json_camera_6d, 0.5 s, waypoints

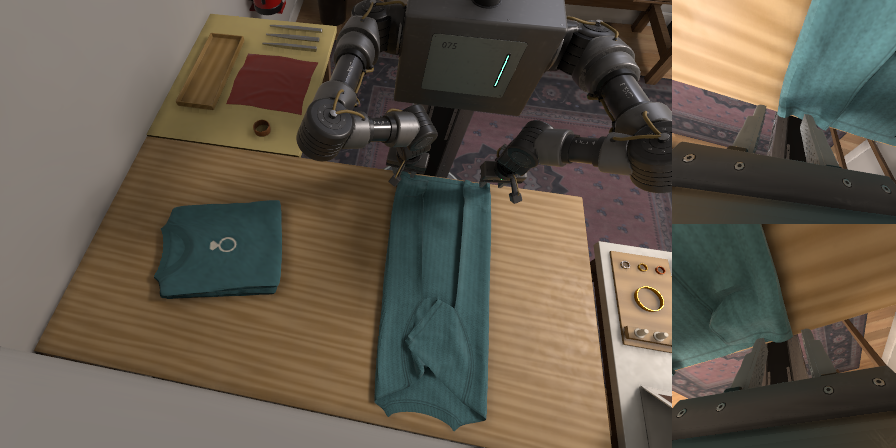R 208 -161 1163, 8 22 97, -96 -25 13, 43. L 465 -122 1135, 7 21 97, -99 -6 9, 43. Base. Camera 1016, -3 -46 -89
{"right": {"position": [0.208, -0.161, 1.163], "rotation": [-0.271, 0.944, -0.188, -0.960, -0.250, 0.130], "gripper": 0.043}, "left": {"position": [0.465, -0.122, 1.135], "rotation": [-0.075, 0.976, -0.204, -0.994, -0.057, 0.089], "gripper": 0.043}, "base": [0.000, 0.000, 0.000]}

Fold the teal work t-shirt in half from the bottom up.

{"right": {"position": [0.208, -0.161, 1.166], "rotation": [-0.180, 0.964, -0.194, -0.980, -0.160, 0.114], "gripper": 0.043}, "left": {"position": [0.467, -0.121, 1.137], "rotation": [-0.166, 0.967, -0.194, -0.983, -0.147, 0.108], "gripper": 0.043}, "base": [0.000, 0.000, 0.000]}
